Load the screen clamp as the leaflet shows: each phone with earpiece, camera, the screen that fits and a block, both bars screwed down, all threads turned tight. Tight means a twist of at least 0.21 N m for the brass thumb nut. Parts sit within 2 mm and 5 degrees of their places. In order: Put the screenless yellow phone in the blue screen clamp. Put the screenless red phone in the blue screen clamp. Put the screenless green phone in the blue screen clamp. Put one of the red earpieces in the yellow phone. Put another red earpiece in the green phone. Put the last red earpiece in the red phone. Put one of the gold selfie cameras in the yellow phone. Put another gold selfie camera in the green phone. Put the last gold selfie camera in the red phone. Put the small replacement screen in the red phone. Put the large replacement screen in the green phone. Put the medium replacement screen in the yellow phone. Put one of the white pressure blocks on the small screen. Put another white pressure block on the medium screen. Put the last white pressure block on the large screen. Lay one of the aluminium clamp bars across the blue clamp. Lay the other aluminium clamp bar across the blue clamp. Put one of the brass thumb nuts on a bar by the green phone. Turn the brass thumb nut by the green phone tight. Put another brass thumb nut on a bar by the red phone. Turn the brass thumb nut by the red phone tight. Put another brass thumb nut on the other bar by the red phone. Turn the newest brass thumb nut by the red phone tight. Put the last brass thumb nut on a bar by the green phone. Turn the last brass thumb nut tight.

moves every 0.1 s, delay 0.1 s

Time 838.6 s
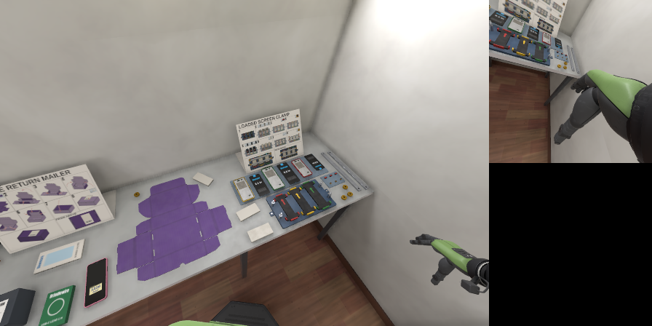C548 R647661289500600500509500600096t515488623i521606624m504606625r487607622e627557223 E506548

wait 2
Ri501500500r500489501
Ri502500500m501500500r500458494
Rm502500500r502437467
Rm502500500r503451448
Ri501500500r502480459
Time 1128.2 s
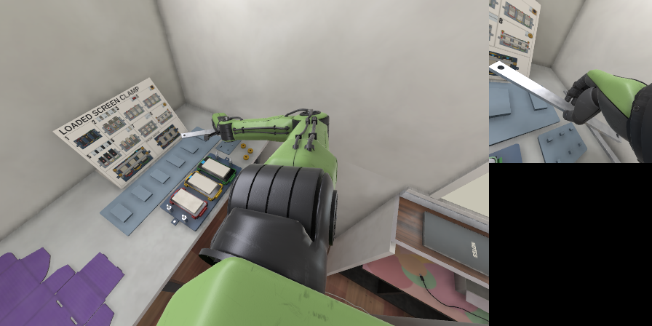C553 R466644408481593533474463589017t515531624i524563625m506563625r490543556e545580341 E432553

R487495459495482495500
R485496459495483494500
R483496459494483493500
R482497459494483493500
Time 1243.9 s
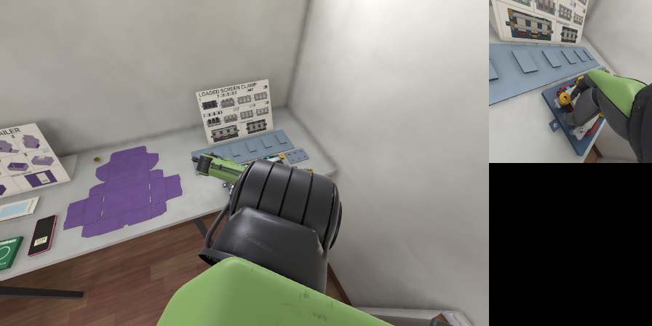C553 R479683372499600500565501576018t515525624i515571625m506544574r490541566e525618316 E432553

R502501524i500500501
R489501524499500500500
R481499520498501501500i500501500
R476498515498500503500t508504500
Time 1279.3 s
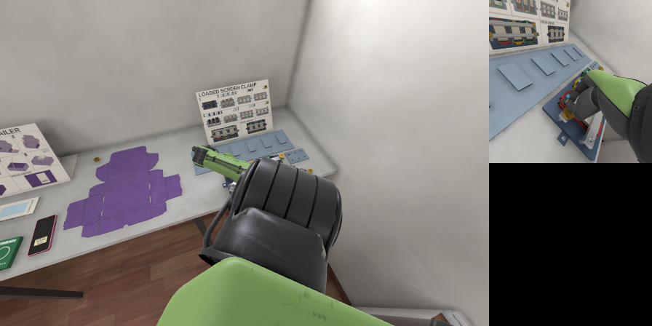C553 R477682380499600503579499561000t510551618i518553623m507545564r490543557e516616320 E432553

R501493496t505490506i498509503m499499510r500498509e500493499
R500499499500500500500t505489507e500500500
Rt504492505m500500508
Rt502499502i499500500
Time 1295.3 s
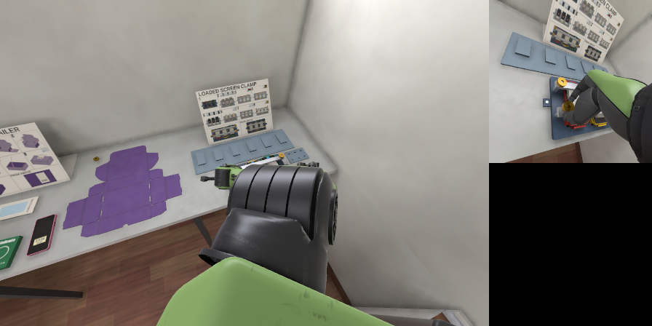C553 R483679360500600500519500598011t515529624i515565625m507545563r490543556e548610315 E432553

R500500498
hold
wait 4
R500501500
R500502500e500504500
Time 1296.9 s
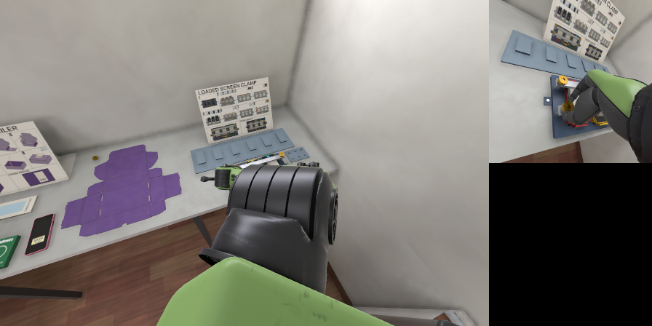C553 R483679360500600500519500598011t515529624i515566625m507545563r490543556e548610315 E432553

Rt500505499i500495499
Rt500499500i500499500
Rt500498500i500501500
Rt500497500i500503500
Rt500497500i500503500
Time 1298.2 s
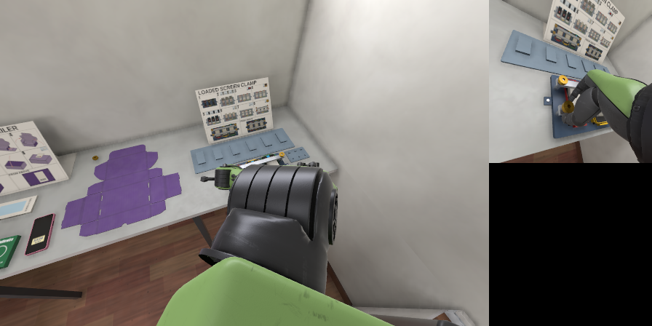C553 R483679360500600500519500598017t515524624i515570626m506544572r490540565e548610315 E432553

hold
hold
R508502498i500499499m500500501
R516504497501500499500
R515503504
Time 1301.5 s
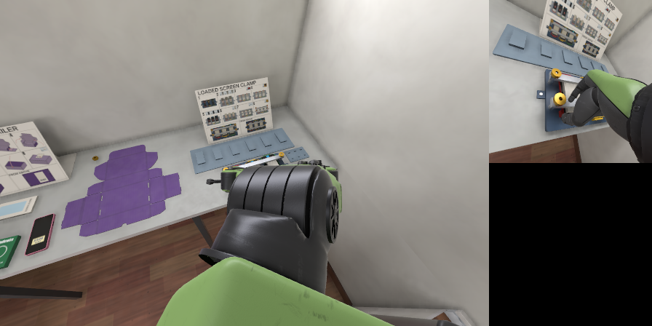C553 R489680359500600501519499598016t515524624i515568625m506543574r490540566e551607315 E432553

R478501516500500499500i500502500
R473500508499500500500
R471498502498500502500t508504500
R477499493498500502500t511509500
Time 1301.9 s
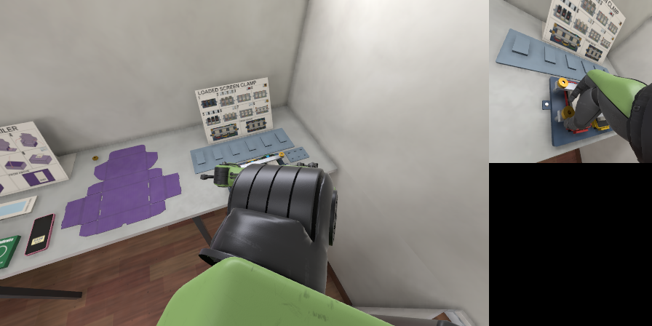C553 R481680364500600500519500598025t508516624i515569625m506543574r490540566e545611316 E432553

R487500483497500502500t507508499
R500500480t501502500
R511499482499500501500t498500500
R523500487501500499500
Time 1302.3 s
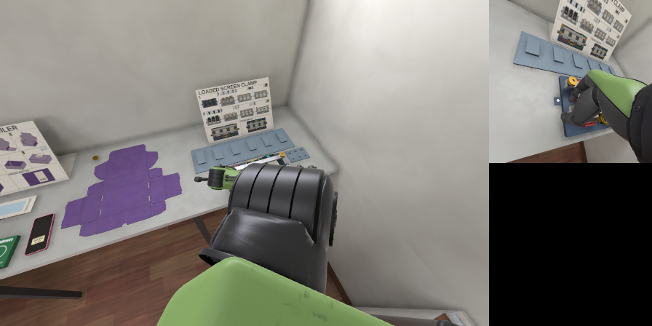C553 R478680357498600497519504598016t517525624i515569625m506543574r490540566e543614312 E432553

R530501493502500498500
R533502502502501496500t499499500
R527501507503501498500i497488499
R512499507i499492499
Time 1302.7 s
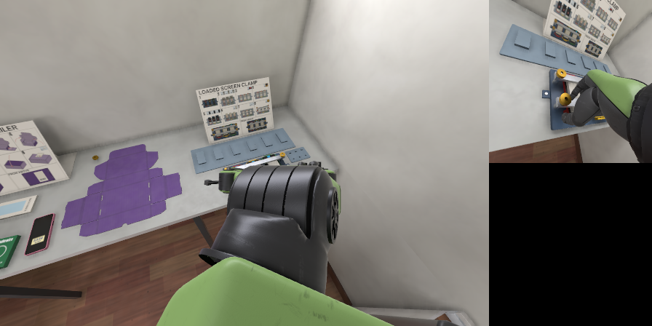C553 R488680357500600499518501598018t515525624i515572625m506543574r490540566e552609313 E432553

Ri500498500
Ri500501500
R498500501
R500499501
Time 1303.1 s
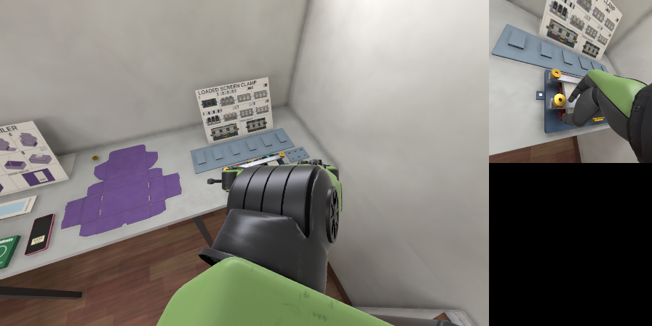C553 R490680358500600500519500598017t515524624i515569625m506543574r490540566e553607315 E432553

R499499508501500500500
R494500516502500499500
R481501517
R470500512499500500500
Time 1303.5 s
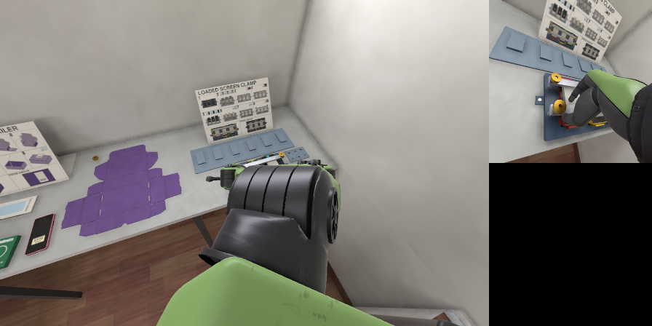C553 R487680363501600502519498598018t514524624i515569625m506543574r490540566e551607316 E432553

R469499504498500501500t505502500
R475499498498500502500t512509500
R487500487497500502500t509511500
R497499478497500502500t502503500
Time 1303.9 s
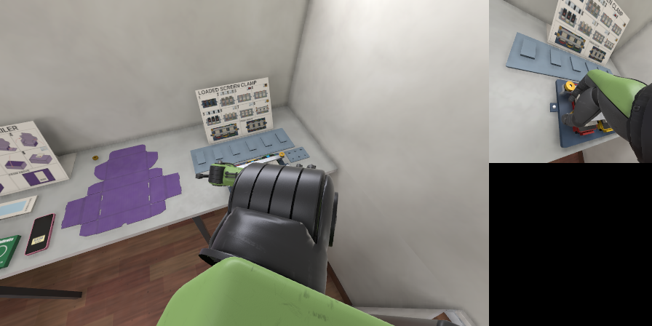C553 R478680363500600499518501598017t516524624i515569625m506543574r490540566e542613314 E432553

R510499478t499499500
R520500484500500500500t498498500
R525500492501500499500t498499500
R532502498502501497500
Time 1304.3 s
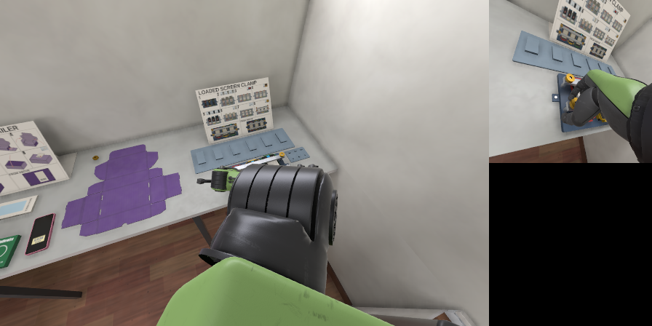C553 R480679356497600497517503598020t516524624i517576626m506543574r490540566e547613312 E432553

R529502507503502498500i497489499
R516500515504501499500i500488499
R500500519i500497500
R488500517i500501500
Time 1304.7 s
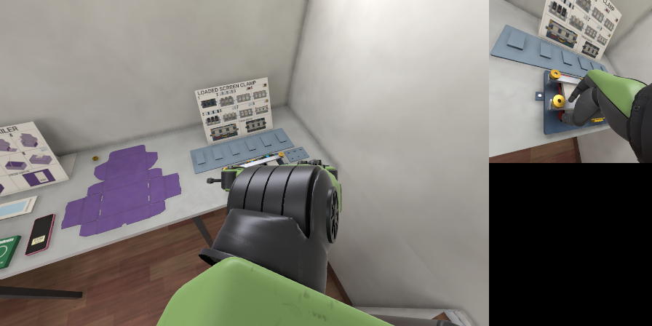C552 R489680361500600501519499598016t515524624i515567625m506543574r490540566e551607316 E432553

R476500512
R469499507498500501500t502501500
R470498498498500502500t509505500
R479499491497500502500t512510500
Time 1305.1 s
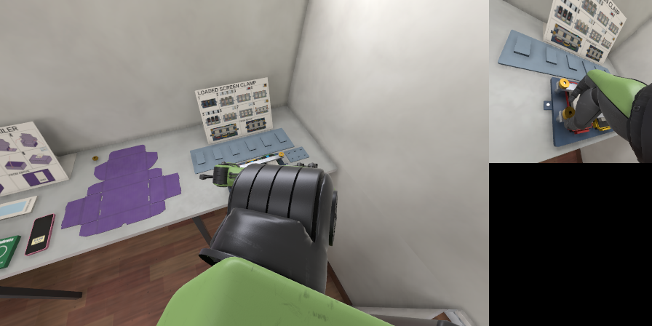C552 R479680364500600500518500598024t509517625i515569625m506543574r490540566e544612316 E432553

R492501483497500502500
R503500480t500501500
R519499482500500500500t498499500
R529499488501500499500
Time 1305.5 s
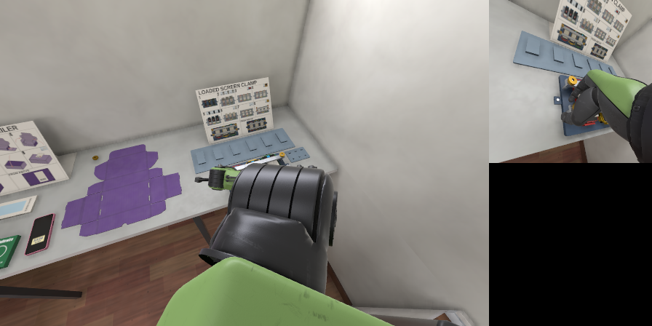C553 R478680357498600497519504598016t516525624i515569625m506543574r490540566e543614312 E432553

R531502496502501497500
R529502501502502497500i498490498
R516499511503501499500i500488498
R504499520504500499500i500496499
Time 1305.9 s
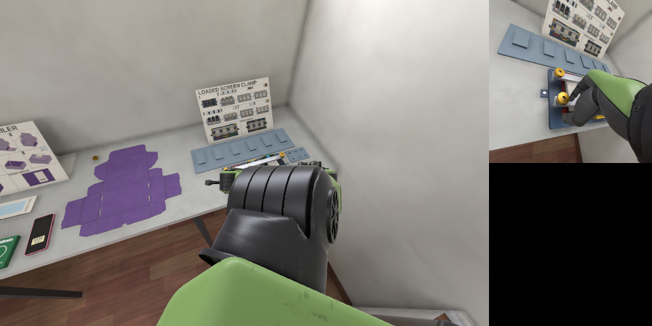C553 R488680357500600499519501598017t515524624i515570625m506543574r490540566e551608313 E432553

R489501521i500500501
R478501516500500499500
R473500508499500500500
R471498502498500502500t508504501
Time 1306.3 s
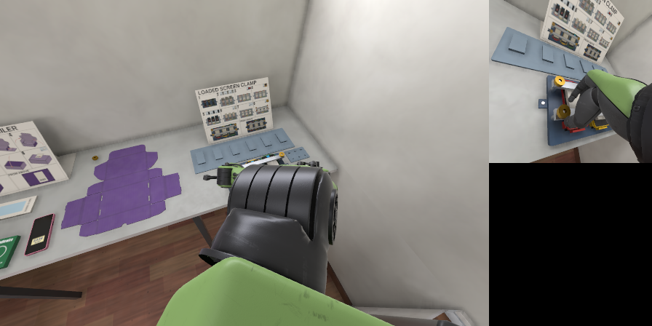C553 R484681364502600501519499598023t506518624i515569626m506543574r490540566e548609316 E432553

R477499493498500502500t511509500
R487500483497500502500t507508499
R500500480498500502500t501502500
R511499482t498500500
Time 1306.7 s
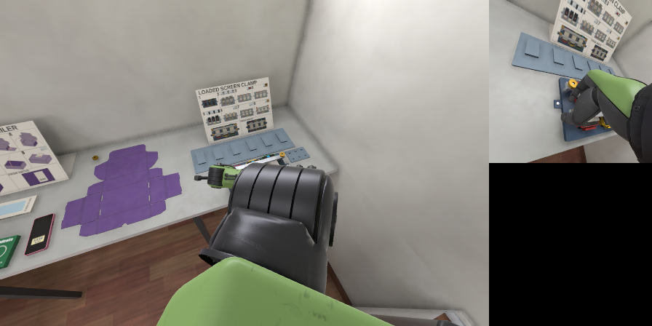C553 R477680359498600497518503598016t517526624i515569626m506543574r490540566e543614313 E432553

R523500488500500499500t498499500
R530501494502500498500
R533502502502502496500i497497499
R527501506503502498500i497489498
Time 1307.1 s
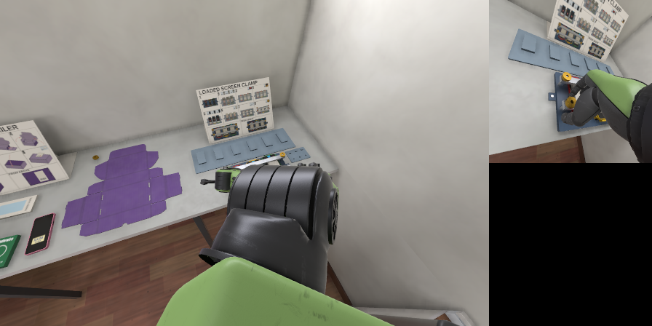C553 R486680356500600498518502598021t516525624i516578627m506543574r490540566e550611312 E432553

R512499507i499493498
Ri500499499
Ri500501500
R498500501
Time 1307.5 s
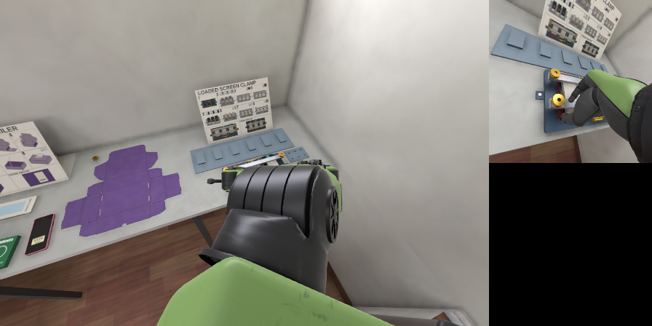C553 R489680359500600500519500598016t516525624i515568625m506543574r490540566e553607315 E432553

hold
hold
hold
R500500499
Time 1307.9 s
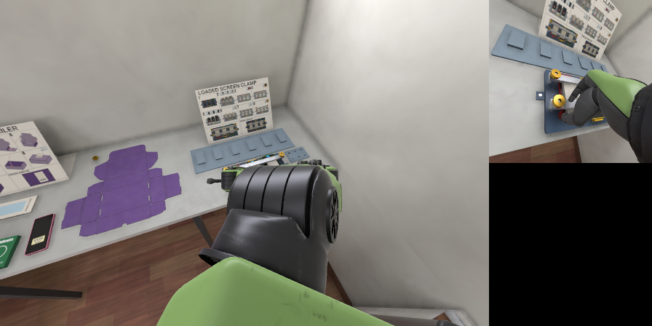C553 R489680359500600501519500598017t516525624i515569625m506543574r490540566e552607315 E432553

hold
hold
hold
R499499508501500499500
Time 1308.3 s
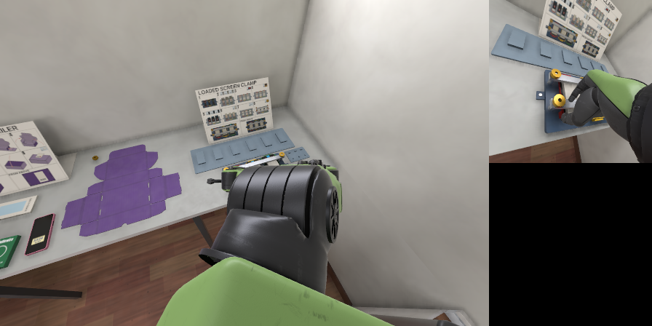C553 R489680358500600500519500598017t516525624i515569625m506543574r490540566e553607315 E432553

R495500515502500499500
R483500516
R473500512499500500500
R471499505498500501500
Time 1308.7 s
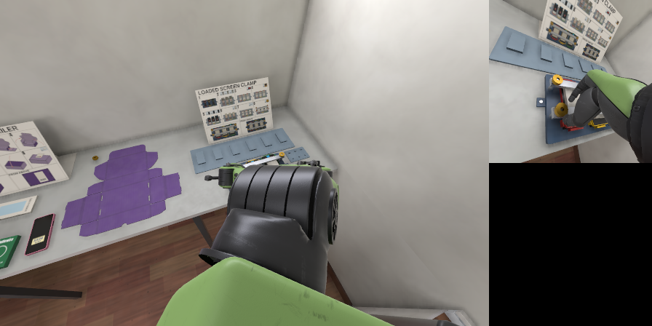C553 R486680363501600501519498598020t508521624i515569625m506543574r490540566e549608316 E432553

R474499499498500502500t510507500
R484500490498500502500t509510499
R493500481497500502500t502504500
R504499479t499500500
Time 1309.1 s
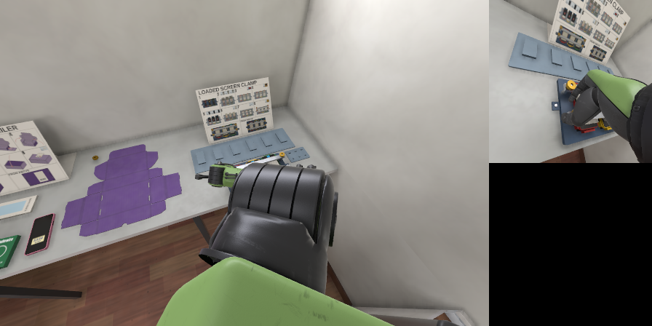C553 R477680361499600498519502598016t517525624i515569625m506543574r490540566e543614313 E432553

R513499483
R522500489501500499500
R531502494i499498500
R534502501502501497500i498493499
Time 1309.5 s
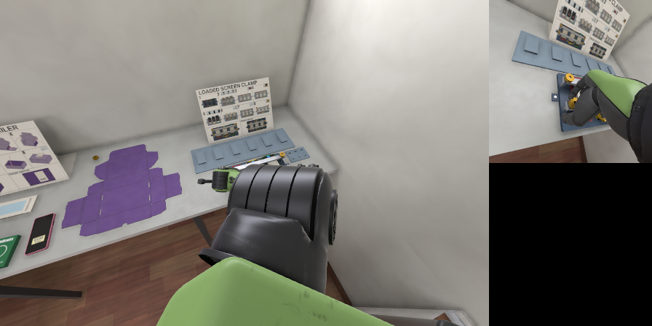C553 R482679356498600498518503598021t515525624i517579626m506543574r490540566e548612312 E432553

R525500508503501498500i499486499
R508499516503501499500i500494499
R495501519503501499500i499500500
R481501518501500499500
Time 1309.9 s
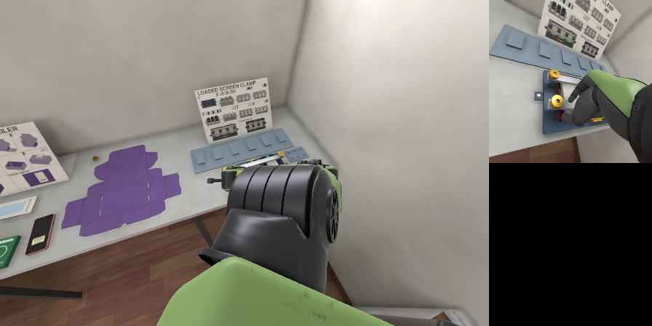C553 R489680361500600501519499598016t515525624i515567625m506543574r490540566e552607316 E432553

R473500513499500500500
R472498505i500501500
R475498499498500502500t510507500
R483500490497500502500t509511500
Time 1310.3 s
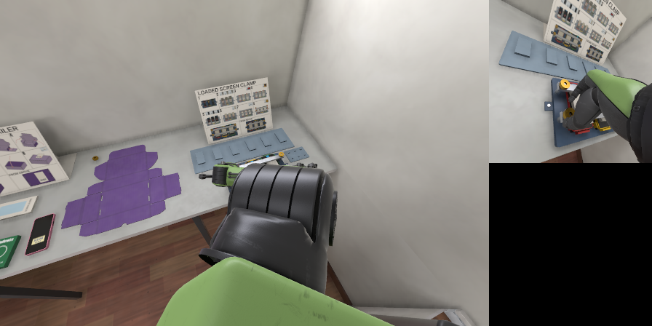C552 R480680364500600500519500598023t512518625i515569625m506543574r490540566e544612316 E432553

R492501481497500502500t503505500
R504499479t500501500
R513499483t498499500
R523500489501500499500
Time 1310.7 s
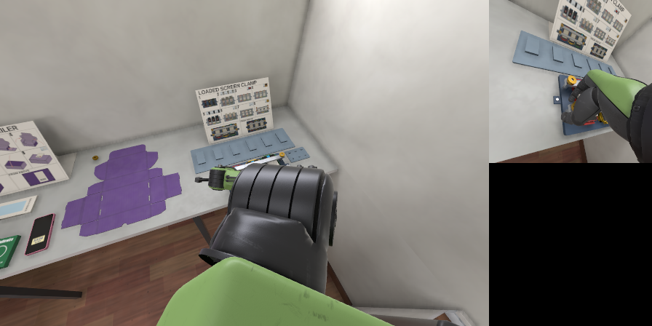C553 R478680357498600497519504598016t516526624i515570625m506543574r490540566e543614312 E432553

R531501494501501497500t499499500
R533502501502501497500i498493499
R524500506503501499500i499486499
R510499508i500494499
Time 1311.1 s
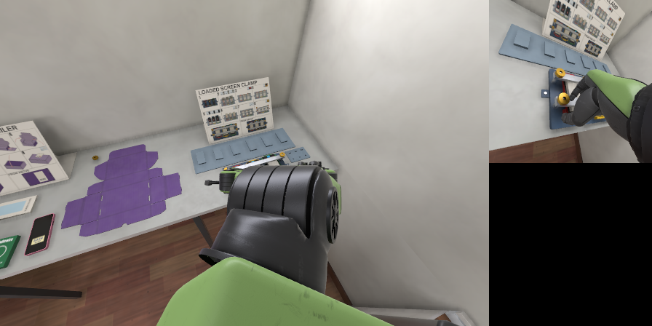C553 R488680356500600499518501598017t515525624i515571626m506543574r490540566e552608313 E432553

Ri500499500
Ri500502500
hold
hold
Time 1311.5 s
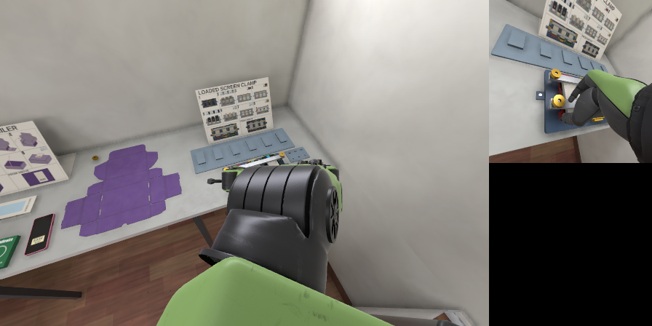C553 R490680358500600500519500598016t515525624i515569625m506543574r490540566e553607315 E432553

hold
R498500508501500500500
R494500516502500499500
R482500517501500499500
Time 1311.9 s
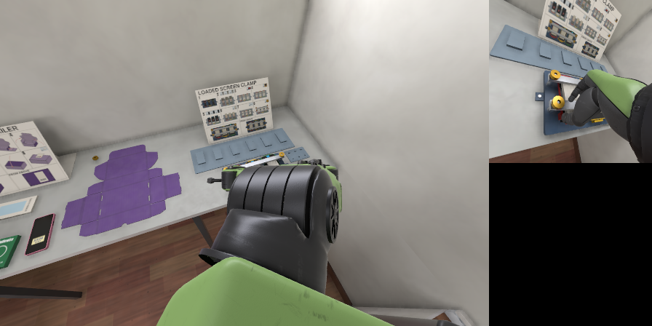C553 R489680361500600501519499598017t515525624i515569625m506543574r490540566e552607315 E432553

R472499511499500500500
R470498504498500501500
R475498498498500502500t511507500
R484500489498500502500t512511500
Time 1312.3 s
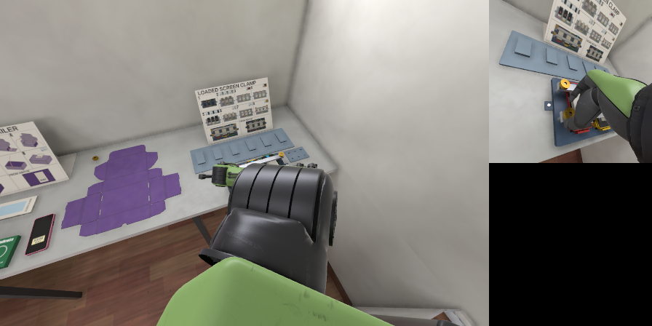C552 R479680364500600500519500598022t511519625i515569625m506543574r490540566e544612316 E432553

R495501480497500502500t503504500
R507499479t499500500
R516499483
R524500490501500499500
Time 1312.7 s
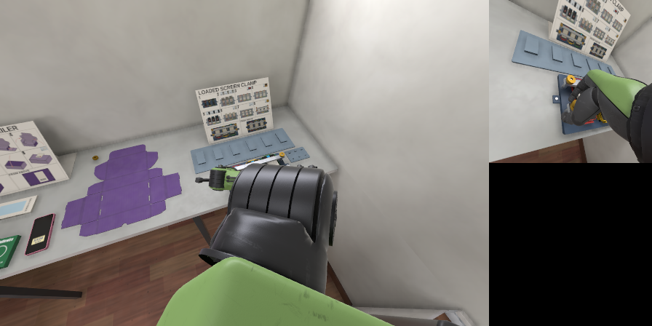C553 R479679357498600497519503598017t516525624i516571626m506543574r490540566e544614312 E432553

R532502496502501497500t499499500
R535502506503502496500i496495499
R531502513503503497500i495489499
R511499516503501500500i498492499
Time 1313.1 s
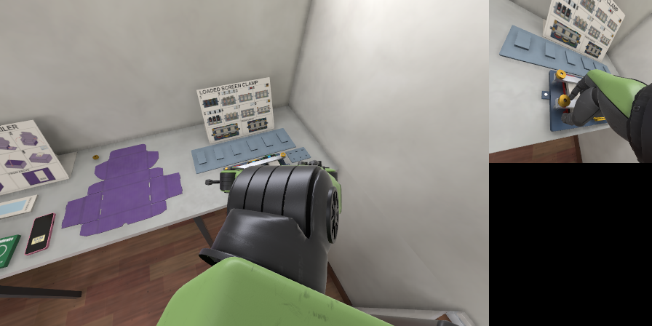C553 R489680357500600500518500598018t515524624i516571626m506543574r490540566e553608314 E432553

R493500517502501499500i500499500
R474501514500500499500
R466500509498500499500i500502500
R470498501498500501500t505502500
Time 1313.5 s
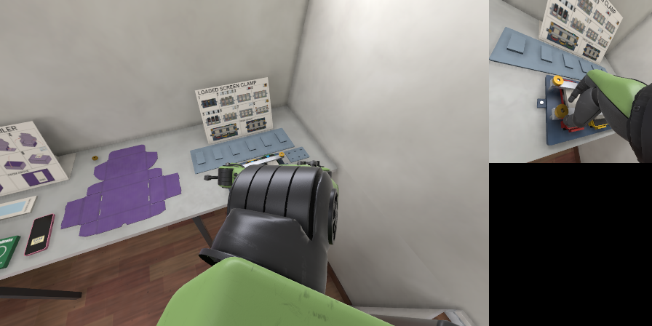C553 R485680363501600501519499598021t506520624i515568625m506543574r490540566e549609316 E432553

R476497495498500503500t514507501
R488500487498500502500t511509500
R498501479497500502500t502503500
R514500479499500501500t498500500
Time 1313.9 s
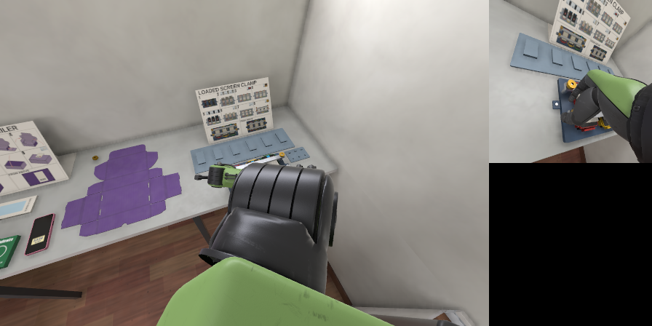C553 R477680360499600498519503598016t518525625i515569625m506543574r490540566e543614313 E432553

R526499484500500499500t497499500
R530500493501500498500
R533502499502502496500i497497499
R535502509503503496500i495496499
